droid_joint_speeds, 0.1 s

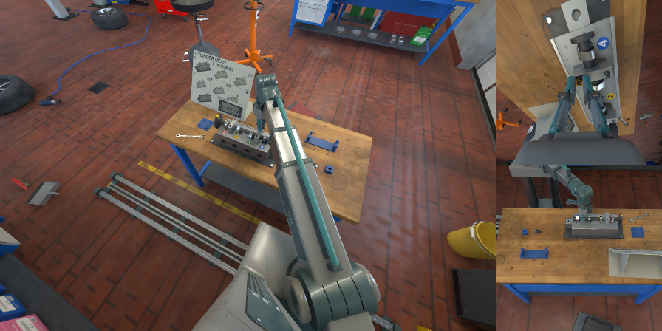R joints -39 98 99 99 0 -98 -37, 558 407 161, 0 0 -100, -97 25 0, 12. Torso joints 654. Base. Head 27 60. Camera 14 201 777, 45 23 -87, 46 -89 0

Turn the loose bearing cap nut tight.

[0.00, 0.00, 0.000, 0.000, -0.01, 0.00, 2.07, 0.93, 0.000, 0.000, 0.000, 0.00, 0.00, 0.00]
